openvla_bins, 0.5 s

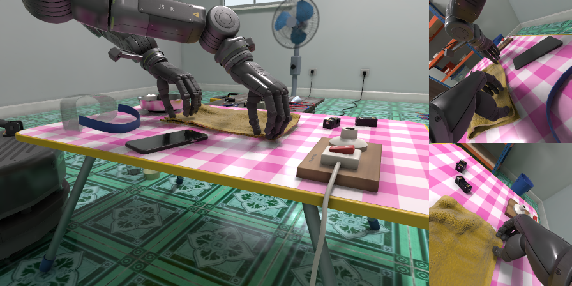R 106 -27 604, 1 96 28, 84 14 -52, 22, tips 15 27 125, 21 64 126, 4 64 125, -12 63 122, -28 67 109. L -88 -77 745, 21 97 12, -76 8 64, 39, tips 15 -20 125, 21 -74 125, 4 -74 125, -13 -75 122, -27 -77 109. Camera 492, -1 -96 -28

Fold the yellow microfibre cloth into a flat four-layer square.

123 128 130 128 128 128 4 129 133 128 128 121 128 128 122 128 128 122 128 128 122 128 128 128 128 128 128 128 108 128 128 128 128 128 128 128 128 128 128 128 128 128 128 128
